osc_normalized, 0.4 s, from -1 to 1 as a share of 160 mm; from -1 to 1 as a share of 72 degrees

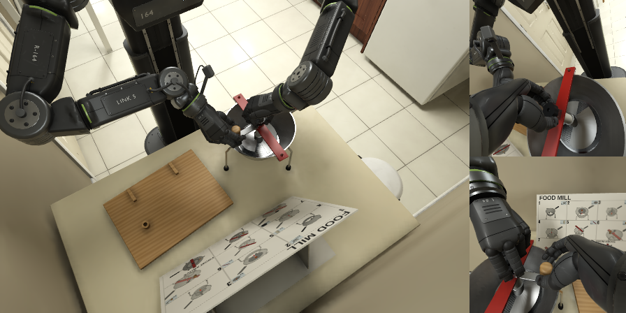R 460 -7 183, 16 65 -75, 97 -24 0, 29, tips 12 19 104, 20 60 106, 5 60 105, -9 34 55, -18 33 50. L 459 62 181, 0 0 -100, 70 71 0, 21, tips 11 -22 105, 20 -56 105, 5 -56 105, -9 -35 47, -18 -35 43. Base. Camera 827 -235 857, -41 24 -88, 53 85 -1

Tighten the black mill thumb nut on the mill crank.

[0.000, 0.000, 0.000, 0.000, 0.000, 0.000, 0.30, 0.000, 0.000, 0.000, 0.000, 0.000, 0.000, 0.000, 0.000, 0.000, 0.000, 0.000, 0.000, 0.000, 0.000, 0.000, 0.001, -0.003, -0.003, 0.000, 0.002, 0.256, 0.42, -0.001, 0.105, 0.026, 0.007, -0.059, 0.014, 0.000, -0.053, 0.016, 0.000, 0.000, 0.000, 0.000, 0.000, 0.000, 0.000, 0.000, 0.000]
